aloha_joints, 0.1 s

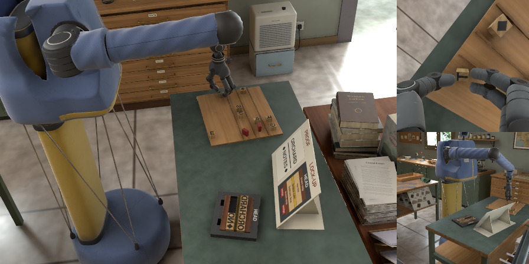R joints 96 0 -115 102 -65 1 -123, 612 184 35, 1 0 -100, 69 -72 0, 26, tips 0 -25 159, 15 23 160, -15 24 160. Torso joints 786. Camera 592 -1601 1289, -5 77 -64, 100 0 -7
[1.681, 0.001, -2.002, 1.772, -1.130, 0.013, -2.155, 0.17, 0.000, -0.025, 0.159, 0.015, 0.023, 0.160, -0.015, 0.024, 0.160, 0.786]

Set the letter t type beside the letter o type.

[1.675, 0.000, -2.007, 1.771, -1.125, 0.005, -2.158, 0.17, 0.000, -0.025, 0.159, 0.015, 0.023, 0.160, -0.015, 0.023, 0.160, 0.786]
